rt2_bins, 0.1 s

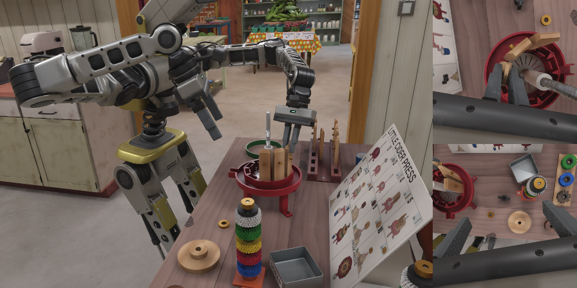R 426 -296 1126, 37 20 -91, 48 -87 0, 110. L 501 -24 962, -2 -42 -91, -100 5 0, 11. Base. Camera 802 -896 1394, -49 77 -41, 86 51 -6

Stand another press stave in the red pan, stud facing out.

0 128 128 128 128 128 128 0 128 128 128 128 128 127 200 128 128 128
